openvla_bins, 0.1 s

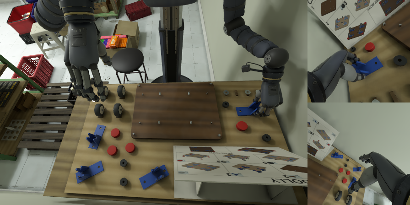R -131 -64 415, 11 50 86, -5 87 -50, 96, tips 15 -12 123, 21 106 124, 4 106 125, -13 107 122, -28 104 102. L 454 25 689, 11 50 86, 2 -86 50, 33, tips 14 -21 127, 22 -69 127, 3 -69 128, -9 -33 67, -20 -34 61. Camera 1548, -11 -50 -86

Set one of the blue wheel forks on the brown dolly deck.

128 128 128 128 128 128 255 128 128 128 128 128 128 128 128 128 128 128 128 128 128 128 126 125 124 128 128 128 49 128 128 128 128 128 128 128 128 128 128 128 128 128 128 128
